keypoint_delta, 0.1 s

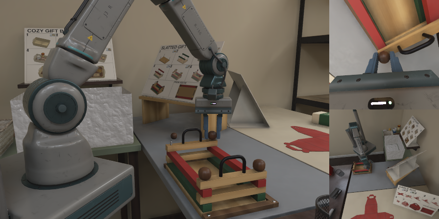R 150 248 798, 0 100 0, -99 0 12, 27. Base. Camera 350, 0 20 98, 100 2 0

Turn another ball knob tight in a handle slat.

R499500500471500494532500506 B500500500
